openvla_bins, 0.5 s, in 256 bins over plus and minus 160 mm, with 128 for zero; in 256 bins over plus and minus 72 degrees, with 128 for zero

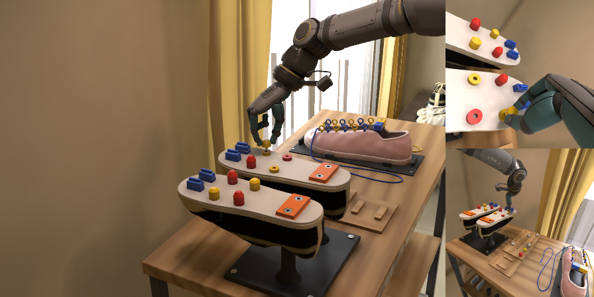R 86 -18 1033, 6 90 43, -97 15 -18, 6, tips 14 26 104, 13 52 105, 6 38 53. Base. Camera 612, -6 -91 -42

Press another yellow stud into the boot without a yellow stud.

128 134 130 129 128 128 0 128 129 127 129 126 127 128 128 128 128 128 128
